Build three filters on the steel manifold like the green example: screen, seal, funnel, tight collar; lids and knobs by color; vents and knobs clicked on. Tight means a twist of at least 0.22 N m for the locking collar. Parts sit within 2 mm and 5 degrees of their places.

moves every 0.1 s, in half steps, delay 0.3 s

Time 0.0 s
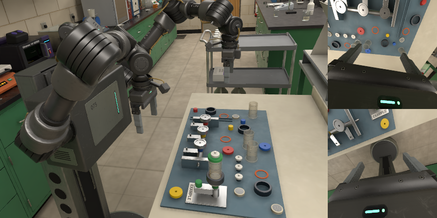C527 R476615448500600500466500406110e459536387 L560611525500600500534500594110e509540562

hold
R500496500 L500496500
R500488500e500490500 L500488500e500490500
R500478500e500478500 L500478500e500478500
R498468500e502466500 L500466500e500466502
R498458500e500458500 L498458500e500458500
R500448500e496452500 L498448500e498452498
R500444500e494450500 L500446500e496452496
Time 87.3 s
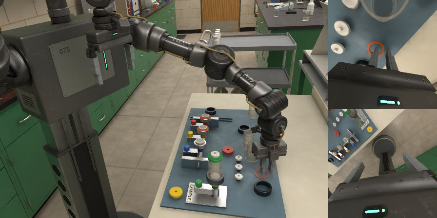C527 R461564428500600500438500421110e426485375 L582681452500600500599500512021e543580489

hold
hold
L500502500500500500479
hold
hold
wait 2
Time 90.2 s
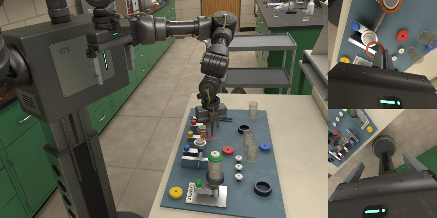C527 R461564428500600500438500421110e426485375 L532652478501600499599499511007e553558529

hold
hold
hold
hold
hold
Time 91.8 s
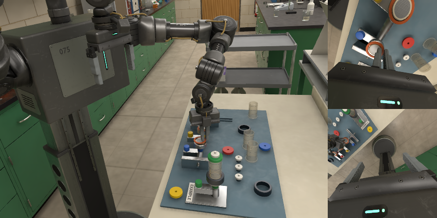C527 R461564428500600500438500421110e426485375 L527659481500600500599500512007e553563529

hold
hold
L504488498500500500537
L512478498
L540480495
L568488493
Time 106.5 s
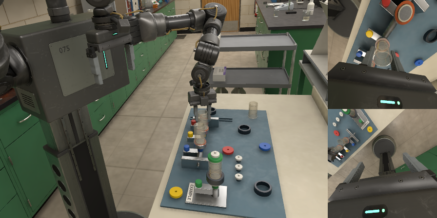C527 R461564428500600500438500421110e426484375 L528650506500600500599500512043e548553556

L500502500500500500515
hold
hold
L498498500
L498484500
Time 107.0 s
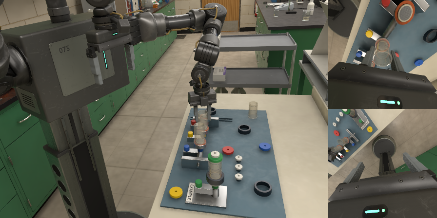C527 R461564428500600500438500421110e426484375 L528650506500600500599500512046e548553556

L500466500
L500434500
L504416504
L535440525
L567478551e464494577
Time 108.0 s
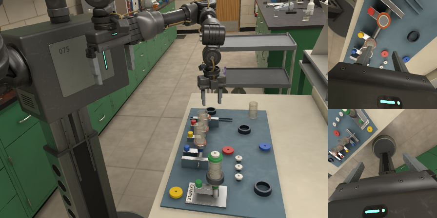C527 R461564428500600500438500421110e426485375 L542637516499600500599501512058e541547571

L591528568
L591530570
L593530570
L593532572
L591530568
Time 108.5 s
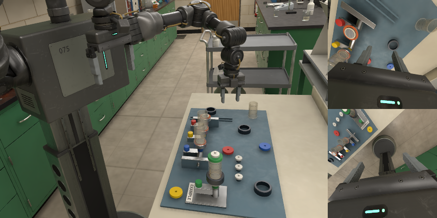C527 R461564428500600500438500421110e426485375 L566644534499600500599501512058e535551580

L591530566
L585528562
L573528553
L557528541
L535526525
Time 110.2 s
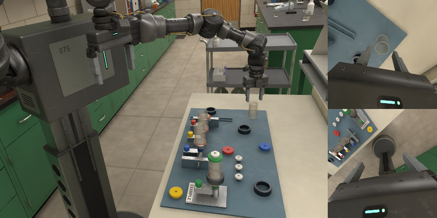C527 R461564428500600500438500421110e426484375 L600660560500600500599500512058e545560562

L500528500
L500512500
hold
hold
hold
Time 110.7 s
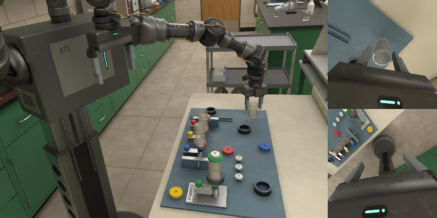C527 R462564428500600500438500421110e426484375 L600672560499600500599501512058e546569557

L500498500500500500474
hold
hold
hold
hold
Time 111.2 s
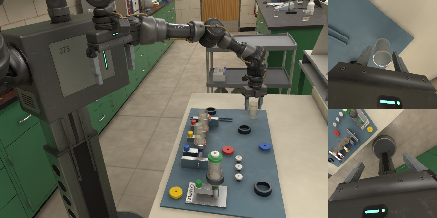C527 R461564428500600500438500421110e426484375 L600672560500600500599500512053e546569557

L500498500
L496486498
L488472494
L464460485
L435454473
L415452462
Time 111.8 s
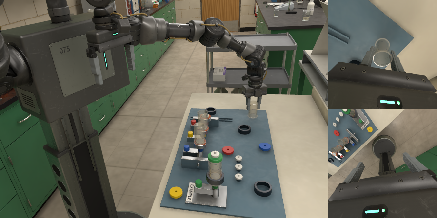C527 R462564428500600500438500421110e426485375 L599671560500600500599500512043e546568558

L405456458
L401460456
L401460456
L403460456
L403462456
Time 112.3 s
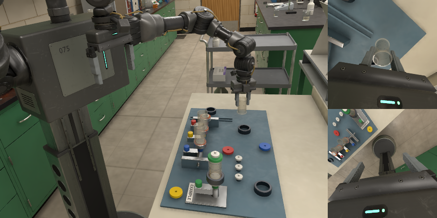C527 R461564428500600500438500421110e426485375 L581660552501600500599499512043e537558576

L401462456
L401462458
L403462458
L409466460
L421474464
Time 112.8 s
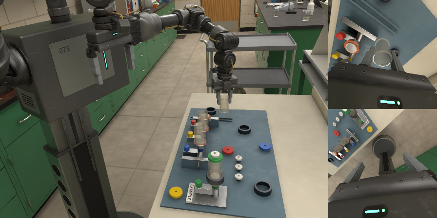C527 R461564428500600500438500421110e426485375 L556649541501600500599499512043e529555587

L435484471
L458498483
L478508490e512496490
L490508496
hold
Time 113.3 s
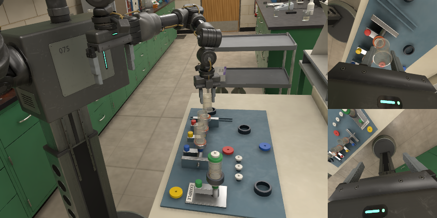C527 R461564428500600500438500421110e426484375 L536642532500600500599500512043e528555588

hold
hold
hold
L500508498
L500516498
L500520498
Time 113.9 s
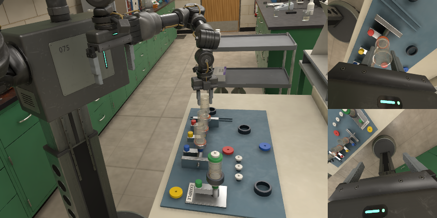C527 R461564428500600500438500421110e426484375 L534644531500600500599500512043e529554587

L500518500
L500516500
L500510500
L500508500
L498508500
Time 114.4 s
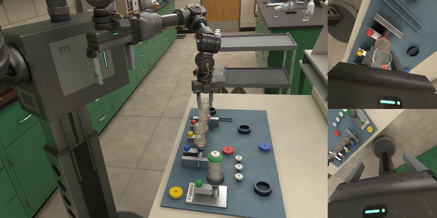C527 R461564428500600500438500421110e426484375 L534648531499600500599501512043e530555586

hold
hold
hold
L500502500500502500530
hold
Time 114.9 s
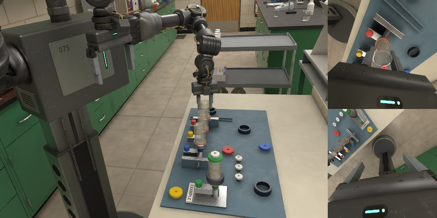C527 R461564428500600500438500421110e426484375 L534650531500600500599500512043e530555585

L500502500500500500500
L500498500
L500486500
L500468500
L500438502
L502420510500496500500
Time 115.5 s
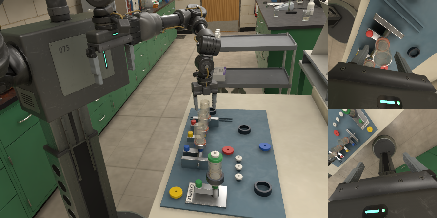C527 R461564428500600500438500421110e426484375 L534649531500600500599500511073e530556586

L511442540500486500500
L519484572502478502500
L526524592502472502500e435514555
L528552591500472500500e437514549
L526566590500472500500e445514539
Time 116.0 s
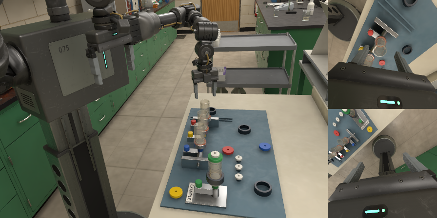C527 R461564427500600500438500421110e426484375 L536636536500600500598500517073e525553591

L524566586500474498500
L524566582500474498500
L524566582502474498500
L524570580502474500500
L521570574500478500500
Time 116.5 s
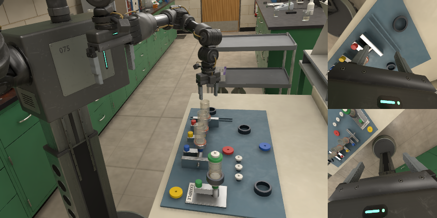C527 R461564428500600500438500421110e426484375 L542650559499600499591501541073e511556603

L517564558500484498500
L513554538500488498500
L506540520500492498500
L502526508
L500512502
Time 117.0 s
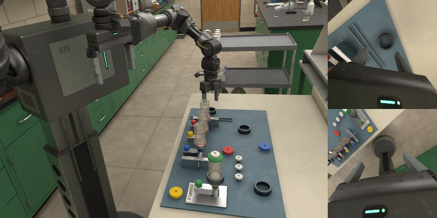C527 R462564428500600500438500421110e426484375 L548667577499600500582501557073e510556603

hold
hold
hold
L498510500
L498522500
L500530500
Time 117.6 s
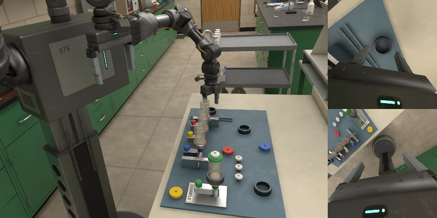C527 R461564428500600500438500421110e426484375 L548672579500600500580500559073e513557601

L500532500
L500526500
L498516500
L498506498
hold
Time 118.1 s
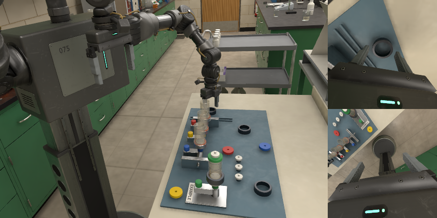C527 R461564428500600500438500421110e426484375 L548678579500600500580500560073e517558598

L500500500
hold
hold
L500500500500500500474
hold
hold
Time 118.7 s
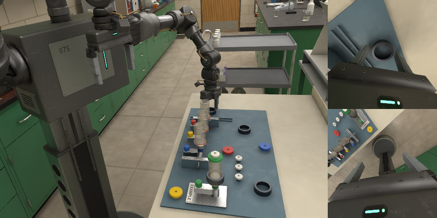C527 R461564428500600500438500421110e426484375 L548680579500600500580500559073e519558597

hold
hold
L500496498
L500484498
Re500500500 L498468496e484486514
L496440492500496500500
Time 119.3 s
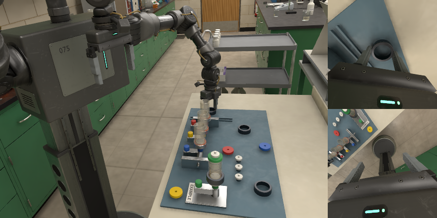C527 R461564428500600500438500421110e426484375 L548680579500600500580500559058e519558596

L492416484502494500500
L491402462500488500500
L485404448500484502500
L483410434500480502500
L479420426500478502500
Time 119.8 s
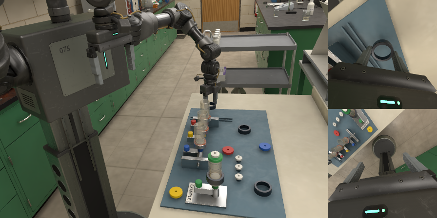C527 R462564428500600500438500421110e426484375 L547669577500600500579500561058e512554602

L478426416500474500500
L476432416500474502500
L476432412500474502500
L476436416500474502500
L483456440500482500500
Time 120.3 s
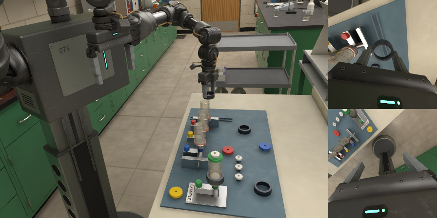C527 R461564428500600500438500421110e426484375 L543646561501600500567500575058e509552604

L491480468500490500500
L496492484
Re500500500 L496494488498496502500e508492494
L496492488498496500500e506492494
L494492486500496500500e510492492
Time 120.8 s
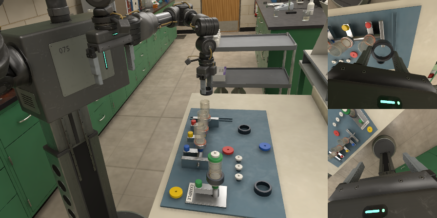C527 R461564428500600500438500421110e426484375 L538633544500600501552499585058e517552598

Re504498498 L496492484500496500500e510492492
Re502502498 L496494486500496500500e510492492
Re500506500 L496494490500496500500e508494492
Re500504500 L498492488500496500500e510494492
L496492488e508494492
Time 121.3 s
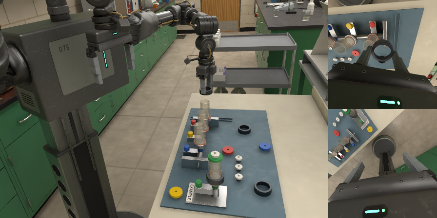C527 R461564428500600500438500421110e427484375 L537631541500600500549500587058e519550596

Re502500498 L496492488500496500500e510492492
Re494498502 L498492486500496500500e508492492
Re492498502 L494494486500496500500e510492490
L496496486500496500500e512490488
L496502486500494500500e514484484
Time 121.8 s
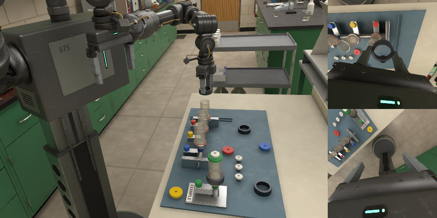C527 R461564428500600500438500421110e427485375 L537630538500600500547500589058e522549594

L496508482e516482486
L496508480498496500500e516470480
L496508480498496500500e516464480
L496508482500494500500
L494514488
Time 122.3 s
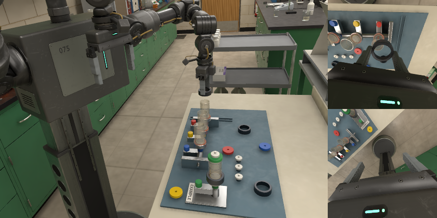C527 R461564428500600500438500421110e426485375 L535630535500600500543500590058e525546591

L498516494
L500512500
hold
hold
hold
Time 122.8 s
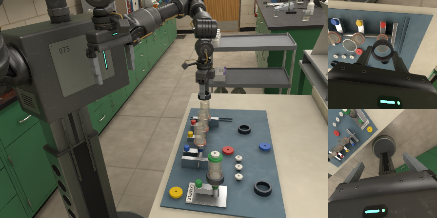C527 R461564428500600500438500421110e426484375 L534633531500600500540500592058e529538585

hold
L498510498
L500520500
L500522500
L500520500
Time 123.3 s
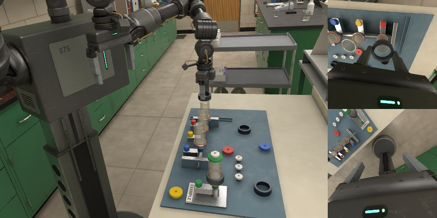C527 R461564428500600500438500421110e426484375 L534634531500600500540500592058e529538585

L498520500
L498520500
L500520498
L500522500
L500534500
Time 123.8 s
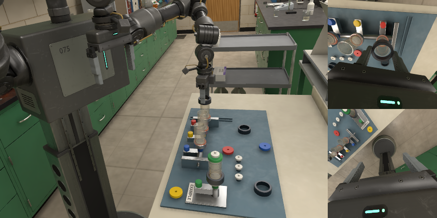C527 R461564428500600500438500421110e426484375 L534639531500600500540500592058e531539583

L500546500
L500552500
L500552500
L500540500
L498528498e512502486
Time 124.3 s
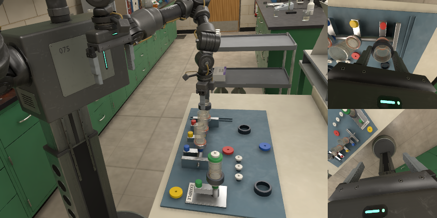C527 R461564428500600500438500421110e426484375 L534647531500600500540500592058e534540579

L498516498e510498486
L500512500e510496484
L500510500e506496492
L500508500e504502494
L498506500e502502498
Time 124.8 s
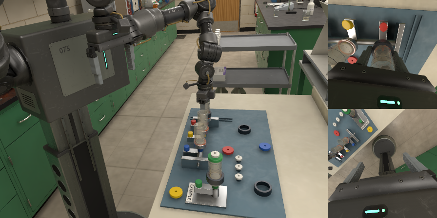C527 R461564428500600500438500421110e426484375 L534657531500600500540500592058e539543573

hold
hold
hold
hold
L500500500
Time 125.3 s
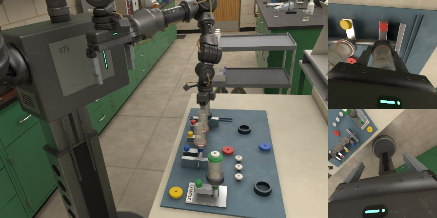C527 R461564428500600500438500421110e426484375 L535659531500600500540500592058e540542572

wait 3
L498502500500524500504
L498502500500550500500
L498504500500580500500
L498504500500604500500
L498504498500618500500
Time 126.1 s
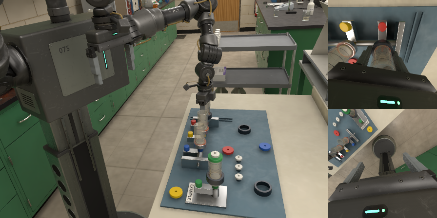C527 R461564428500600500438500421110e426484375 L535659531500600500550500587058e540542572

L498504498500620500500
L498504498500618500500
L498502498500618500500
L498502498500618500500
L498502498500618500500
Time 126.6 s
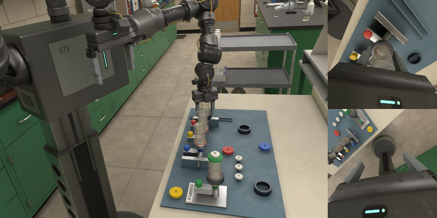C527 R461564428500600500438500421110e426484375 L534659531500600500599500511058e540541570

L498502498500618500500
L498502498500618500500
L498502498500620500500
L498502498500620500500
L498502498500620500500
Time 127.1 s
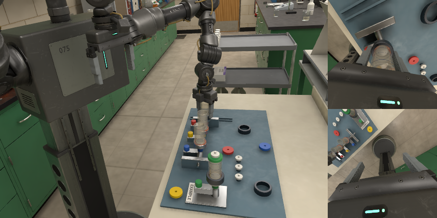C527 R461564428500600500438500421110e426484375 L534659531500600500560500420058e541540569

L498502498500620500500
L498502498500618500500
L498502498502620500500
L496502498502618500500
L496502498500618500500
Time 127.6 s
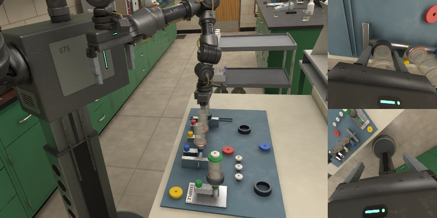C527 R461564428500600500438500421110e426484375 L534659531500600500459500409058e542539567

L496502498500620502500
L496502498500620502500
L496502498500620502500
L496502498500618502500
L496502498500618502500
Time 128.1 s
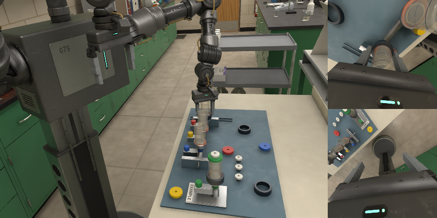C527 R461564428500600500438500421110e426484375 L534659531501600500400501491058e543537565

L496502498500614502500
L496502498500590502500
L496502498500564502500
L496502500500534502500
hold
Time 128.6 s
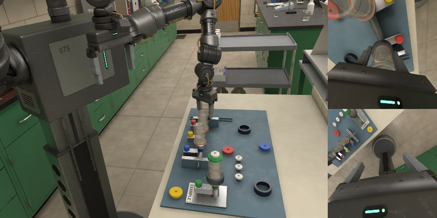C527 R461564428500600500438500421110e426484375 L535659531501600500440501580058e543536564

hold
hold
L500500500500500500500
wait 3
L498500500500498500510
L496502500500494502500
L496502500500476502500
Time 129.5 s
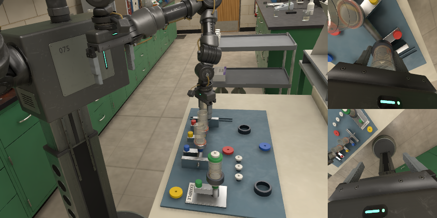C527 R461564428500600500438500421110e426484375 L535659531501600499458501591058e543536564

L498500498500454500500
L500500498500424500500
L500500498500400500500
L500500500500388500500
L500500500500384500500
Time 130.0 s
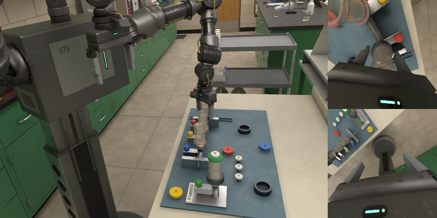C527 R461564428500600500438500421110e426484375 L534659531500600499438501578068e543537564

L500500500500384500500
L500500500500382500500
L498498498500384500500
L500500500500386500500
L500500500500384500500
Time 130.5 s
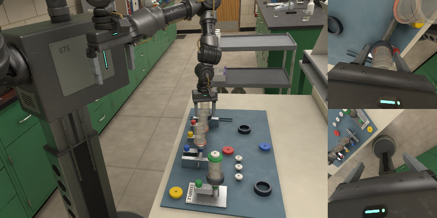C527 R461564428500600500438500421110e426484375 L534660531500600500401500489068e543538565

L500500500500384500500
L500498500500384500500
L500500500500384500500
L500500500500382500500
L500500500500384500500
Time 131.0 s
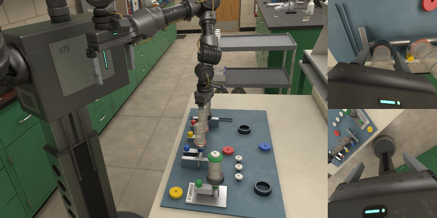C527 R461564428500600500438500421110e426484375 L534659531500600500459500409068e542539567

L500500500500386500500
L498500500500386500500
L498500500500384500500
L500500500500384502500
L500500500500384502500
